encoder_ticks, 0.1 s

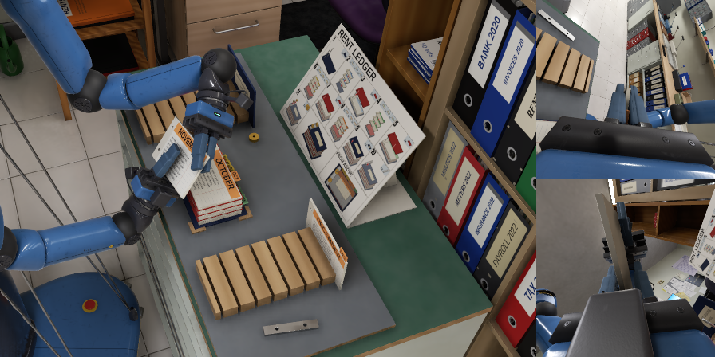R joints -39 -7 73 6 74 70, 414 24 227, 57 33 76, 74 20 -64, 28. L joints -7 13 105 68 -103 160, 459 -37 261, -14 -89 -43, -74 -19 64, 9. Torso joints 803. Base. Camera 532 -982 1309, 5 66 -75, 100 -1 5
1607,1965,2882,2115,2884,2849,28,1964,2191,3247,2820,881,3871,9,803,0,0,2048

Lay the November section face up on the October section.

1607,1964,2882,2115,2885,2848,0,1963,2191,3247,2819,880,3872,0,803,0,0,2048
